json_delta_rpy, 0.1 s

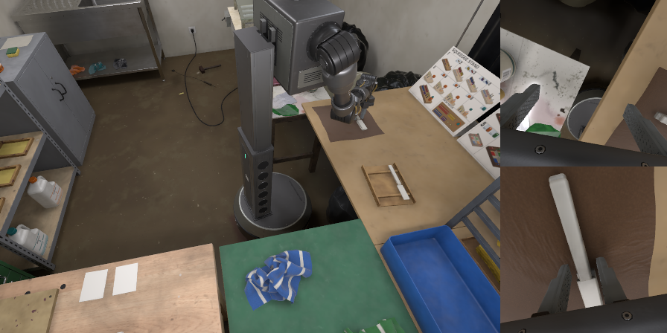R 487 -41 863, -3 -13 -99, 98 -20 0, 34. L 549 232 942, 0 0 -100, 0 -100 0, 110. Base. Camera -466 -911 1864, 21 60 -77, 93 -37 -4

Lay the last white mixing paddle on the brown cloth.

{"right": {"position": {"x": 0.1, "y": -0.9, "z": 7.0}}}
